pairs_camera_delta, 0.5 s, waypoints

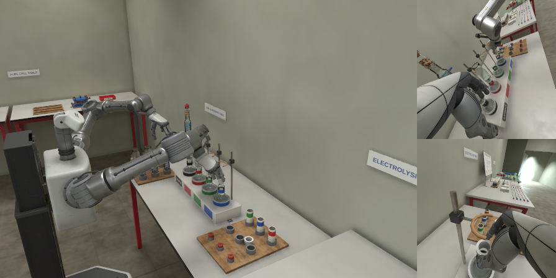R 60 188 1565, 44 75 49, 43 30 -85, 21, tips 14 23 134, 17 72 135, 7 48 68, -11 46 60. L -269 -2 1827, 3 94 34, -93 -10 36, 69, tips 12 -8 134, 26 -93 136, 7 -93 135, -11 -43 71. Base. Camera 924, -2 -94 -35

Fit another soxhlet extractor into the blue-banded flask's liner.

R: position x=+0 y=+5 z=+2 rotation rx=+0.3 ry=+0.0 rz=-0.1 grip=-16 thumb thumb_x=+2 thumb_y=+19 thumb_z=-4 index index_x=+2 index_y=-18 index_z=-5 middle middle_x=+0 middle_y=+0 middle_z=+0 ring ring_x=+0 ring_y=+0 ring_z=+0 | L: position x=-49 y=+9 z=+47 rotation rx=+0.9 ry=+19.6 rz=+7.6 thumb thumb_x=+0 thumb_y=+0 thumb_z=+0 index index_x=+0 index_y=+0 index_z=+0 middle middle_x=+0 middle_y=+0 middle_z=+0 ring ring_x=+0 ring_y=+0 ring_z=-1 | base forward=+0 left=+0 turn_left=+0.0
